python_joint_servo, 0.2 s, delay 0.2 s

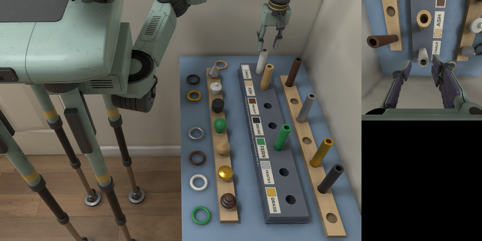R joints -76 106 75 87 74 105 75, 684 268 181, 0 0 -100, -100 -1 0, 45. Torso joints 618. Base. Camera 356 -656 901, 1 62 -78, 100 -1 0
arm.servo_j([-1.332, 1.852, 1.313, 1.522, 1.292, 1.828, 1.302])
arm.gripper.move(0.045)
torso.move(0.618)
base.move(0.000, 0.000, 0.000)

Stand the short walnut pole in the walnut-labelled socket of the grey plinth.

arm.servo_j([-1.181, 1.892, 1.337, 1.360, 1.294, 1.853, 1.309])
